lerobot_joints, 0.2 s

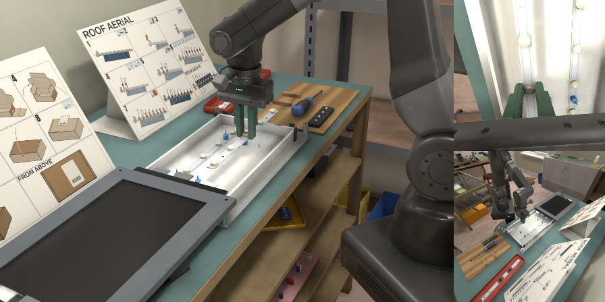R joints -41 26 100 -1 55 92, 410 219 72, 1 0 -100, 77 63 0, 17. Torso joints 354. Base. Camera -507 599 549, 83 -30 -47, -36 -93 -4
{"j1.pos": -41.2, "j2.pos": 25.6, "j3.pos": 99.7, "j4.pos": -0.6, "j5.pos": 54.6, "j6.pos": 92.3, "grip.pos": 16, "t1.pos": 353.5, "forward.pos": 0.0, "left.pos": 0.0, "turn_left.pos": 0.0}

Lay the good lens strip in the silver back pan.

{"j1.pos": -43.9, "j2.pos": 27.0, "j3.pos": 101.1, "j4.pos": -0.2, "j5.pos": 51.7, "j6.pos": 94.8, "grip.pos": 13, "t1.pos": 353.5, "forward.pos": -0.1, "left.pos": 0.0, "turn_left.pos": 0.0}
